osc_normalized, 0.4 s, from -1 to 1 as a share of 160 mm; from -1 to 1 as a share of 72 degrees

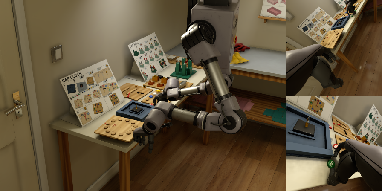R 338 -335 10, 0 0 -100, 75 -66 0, 21, tips 15 21 108, 23 71 109, 5 44 73, -11 40 66, -27 38 59. L 240 251 113, 0 0 -100, -72 70 0, 63, tips 15 -8 124, 24 -86 125, 5 -86 125, -11 -40 66, -27 -38 59. Base. Camera -193 1593 1037, 29 -86 -42, -95 -32 0

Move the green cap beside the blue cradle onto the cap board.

[-0.001, 0.001, -0.068, 0.000, 0.000, 0.000, 0.53, 0.000, 0.007, -0.001, 0.000, 0.000, 0.000, 0.000, 0.000, 0.000, -0.001, -0.001, 0.005, 0.000, 0.006, 0.005, 0.000, 0.000, 0.000, 0.000, 0.000, 0.000, -0.31, 0.000, 0.000, 0.000, 0.000, 0.000, 0.000, 0.000, 0.000, 0.000, 0.000, 0.000, 0.000, 0.000, 0.000, 0.000, 0.000, 0.000, 0.000]
